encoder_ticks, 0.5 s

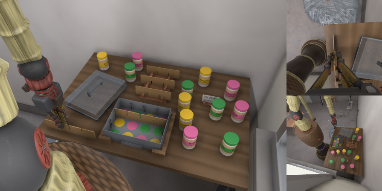R joints -58 28 42 102 0 8 127, 257 370 52, 0 0 -100, 93 36 0, 2. Torso joints 350. Base. Camera 46 -237 766, 52 45 -72, 63 -78 -4
1383,2368,2525,3209,2050,2134,3497,2,350,0,0,2048

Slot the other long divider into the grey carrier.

1435,2269,2502,3281,2052,2184,3443,0,350,0,0,2048
